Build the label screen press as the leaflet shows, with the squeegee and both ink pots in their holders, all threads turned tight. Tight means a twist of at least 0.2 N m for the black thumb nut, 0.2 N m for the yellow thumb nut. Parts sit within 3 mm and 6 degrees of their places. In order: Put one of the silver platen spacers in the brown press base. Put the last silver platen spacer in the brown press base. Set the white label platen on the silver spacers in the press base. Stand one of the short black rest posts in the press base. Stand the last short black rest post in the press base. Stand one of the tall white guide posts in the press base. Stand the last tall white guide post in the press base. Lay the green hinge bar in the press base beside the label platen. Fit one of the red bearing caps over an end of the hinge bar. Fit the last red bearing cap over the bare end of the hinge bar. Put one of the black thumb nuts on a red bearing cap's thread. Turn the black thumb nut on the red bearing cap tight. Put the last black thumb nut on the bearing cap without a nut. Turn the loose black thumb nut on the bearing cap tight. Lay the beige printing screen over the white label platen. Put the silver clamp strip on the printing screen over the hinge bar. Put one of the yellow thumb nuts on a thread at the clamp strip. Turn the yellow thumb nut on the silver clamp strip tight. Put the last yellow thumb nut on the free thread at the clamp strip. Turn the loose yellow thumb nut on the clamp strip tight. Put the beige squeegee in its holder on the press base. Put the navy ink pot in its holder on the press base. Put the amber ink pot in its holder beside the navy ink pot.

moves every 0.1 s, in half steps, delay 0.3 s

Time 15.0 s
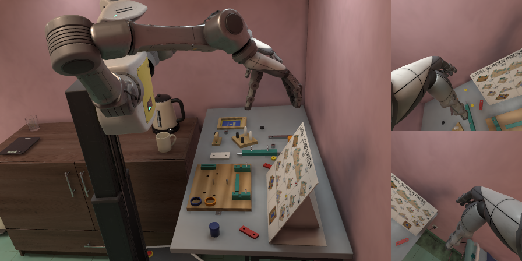C527 R536593456500600500600500496104t509490633i525612635m507613635r489613631e426537429 L552612570500600500400500504104t509510633i525388635m506387635r489387631e518575660

hold
Li499500500m500504500
Li497500500m499525496r499517501
Li494500500m499554477r499546491
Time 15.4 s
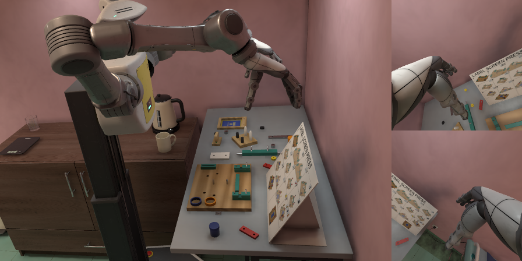C527 R536593456500600500600500496104t509490633i525612635m507613635r489613631e426537429 L552612570500600500400500504104t509510633i525388635m506387635r489387631e518575660

Li493500500m500556458r500565460
Lm501533455r501548443
Lm501512473r502519454
Lr501502479
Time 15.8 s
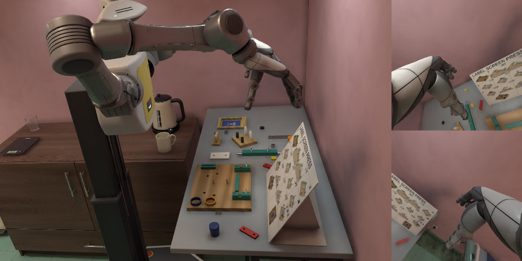C527 R536593456500600500600500496104t509490633i525612635m507613635r489613631e426537429 L552612570500600500400500504091t509510633i522388635m506418629r488409631e518575660

Lm500501494
Lt500497501i499501501r500500498
L500510510t501494501i499505501
L502526520t502491501i500508501
